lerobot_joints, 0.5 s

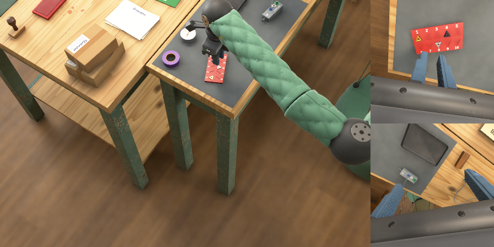R joints 99 56 -68 110 -74 115 -122, 669 -314 267, 0 0 -100, 0 -100 0, 110. L joints 96 26 -87 91 95 -96 23, 826 16 82, -1 1 -100, -67 -75 0, 19. Torso joints 503. Camera 1009 905 1361, -3 -47 -88, -98 18 -7
{"right_j1.pos": 99.5, "right_j2.pos": 56.2, "right_j3.pos": -68.3, "right_j4.pos": 110.0, "right_j5.pos": -74.1, "right_j6.pos": 115.4, "right_j7.pos": -121.6, "right_grip.pos": 100, "left_j1.pos": 96.3, "left_j2.pos": 26.4, "left_j3.pos": -87.3, "left_j4.pos": 90.5, "left_j5.pos": 95.4, "left_j6.pos": -95.5, "left_j7.pos": 22.7, "left_grip.pos": 17, "t1.pos": 503.0}

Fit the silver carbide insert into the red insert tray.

{"right_j1.pos": 99.5, "right_j2.pos": 56.3, "right_j3.pos": -68.3, "right_j4.pos": 110.0, "right_j5.pos": -74.1, "right_j6.pos": 115.3, "right_j7.pos": -121.6, "right_grip.pos": 100, "left_j1.pos": 94.6, "left_j2.pos": 25.6, "left_j3.pos": -88.9, "left_j4.pos": 90.9, "left_j5.pos": 93.7, "left_j6.pos": -92.7, "left_j7.pos": 15.2, "left_grip.pos": 17, "t1.pos": 503.3}
